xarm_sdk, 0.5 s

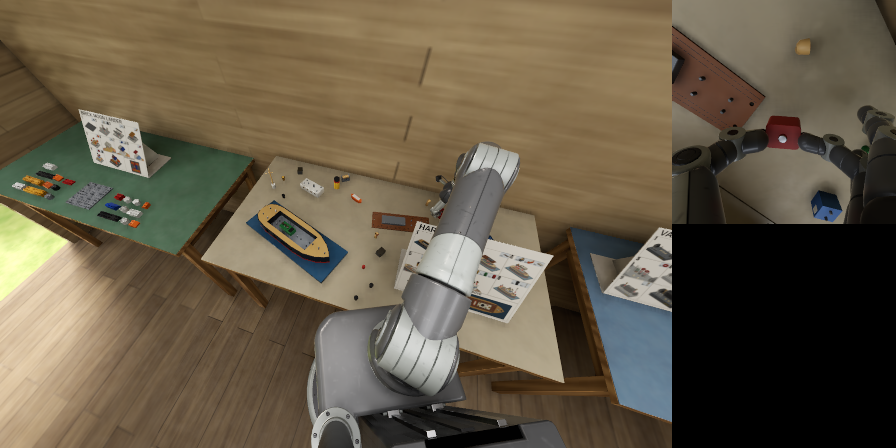R 619 -415 65, 0 0 -100, 37 -93 0, 32, tips 0 -29 159, 30 95 176, 0 26 160, -30 101 174. Base. Camera 12 148 926, 57 -7 -82, -12 -99 0
arm.set_servo_cartesian([618.6, -415.3, 64.6, 179.8, 0.1, 21.5])
arm.set_gripper_position(178)
arm.move_thumb(0.0, -29.4, 158.6)
arm.move_index(30.3, 95.3, 176.0)
arm.move_middle(0.0, 25.7, 159.6)
arm.move_ring(-30.3, 101.2, 173.9)
base.move(0.0, 0.0, 0.0)

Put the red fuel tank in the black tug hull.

arm.set_servo_cartesian([616.5, -380.2, 80.3, 179.9, 0.1, 23.2])
arm.set_gripper_position(94)
arm.move_thumb(0.0, -22.9, 155.4)
arm.move_index(30.3, 95.0, 176.0)
arm.move_middle(0.0, 16.8, 156.0)
arm.move_ring(-30.3, 96.1, 175.6)
base.move(0.1, 0.0, 0.0)
